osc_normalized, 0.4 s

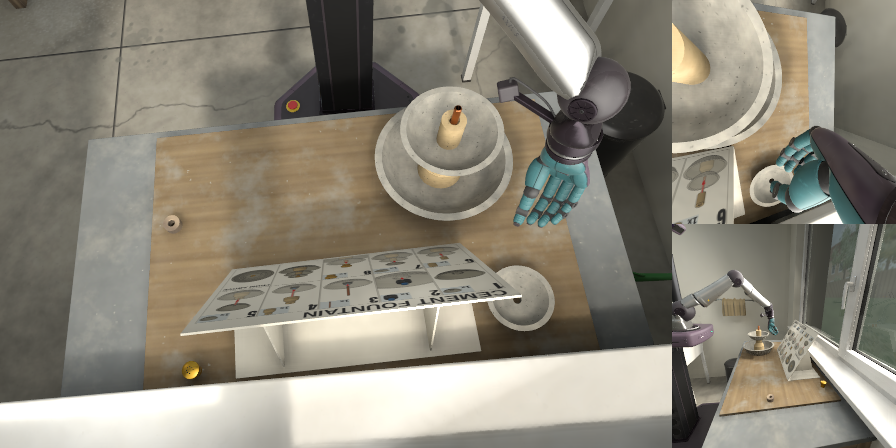R 609 287 145, 63 -36 -69, -45 55 -70, 20, tips 15 29 125, 21 64 125, 4 64 126, -13 65 122, -27 67 110. Base. Camera 876 31 871, -34 -5 -94, 2 100 -6

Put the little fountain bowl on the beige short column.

[0.059, 0.047, -0.157, -0.204, 0.070, 0.400, 0.58, 0.000, 0.000, 0.000, 0.000, 0.000, 0.000, 0.000, 0.000, 0.000, 0.000, 0.000, 0.000, 0.000, 0.000, 0.000, 0.000, 0.000, 0.000]
